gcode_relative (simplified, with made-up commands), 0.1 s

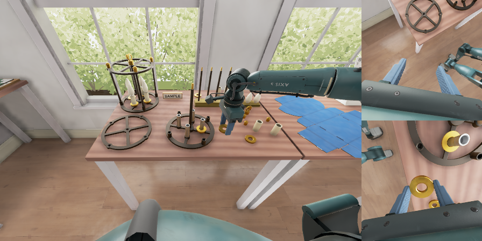R 471 -286 123, 0 -1 -100, 99 -10 0, 51. L 453 433 354, 24 -35 -90, -82 -57 0, 68. Base. Camera 112 -18 514, 74 -16 -66, -21 -98 0

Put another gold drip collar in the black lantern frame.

T1 G91 G1 X3.9 Y23.0 Z3.9 A0.1 B0.1 C3.4 S45.9
